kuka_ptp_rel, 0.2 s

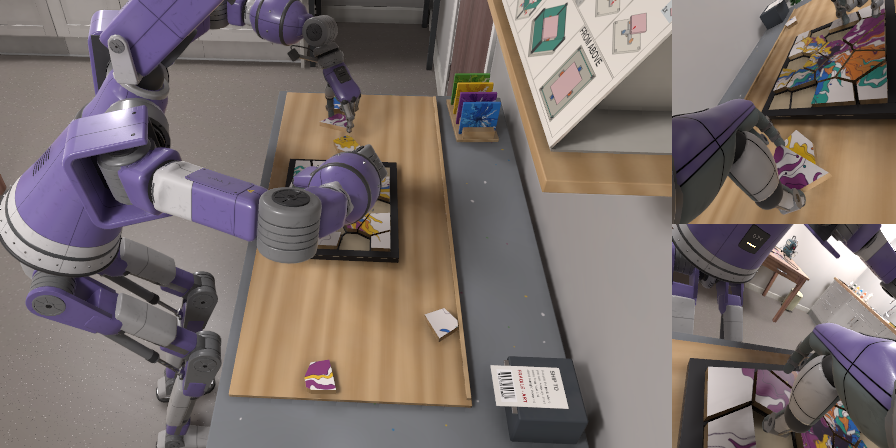R joints 128 45 -112 104 140 -66 -92, 385 -88 59, -12 12 -99, -65 74 17, 39, tips 14 9 125, 14 82 126, 6 44 66, -10 42 58. L joints 114 63 -87 100 105 -56 -33, 523 213 71, -1 2 -100, -44 90 2, 39, tips 15 -10 124, 15 -83 125, 6 -44 67, -10 -40 59. Torso joints 361. Base. Camera 247 -1088 986, 14 71 -69, 98 -20 0

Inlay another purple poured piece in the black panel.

R: PTP_REL {A1 2.17, A2 4.77, A3 -1.75, A4 -0.04, A5 -0.59, A6 -6.70, A7 -6.17}
R: GRIP(45.9)
R: SET_thumb({thumb_x 1.0, thumb_y 0.8, thumb_z 0.0})
R: SET_index({index_x 1.0, index_y 0.4, index_z 0.1})
R: SET_middle({middle_x 0.0, middle_y -1.0, middle_z 1.4})
R: SET_ring({ring_x 0.0, ring_y -0.3, ring_z 3.0})
L: PTP_REL {A1 3.31, A2 -3.47, A3 -4.64, A4 5.73, A5 -6.97, A6 3.32, A7 13.53}
L: GRIP(23.9)
L: SET_middle({middle_x 0.0, middle_y 0.0, middle_z -1.4})
SET_torso({t1 1.2})
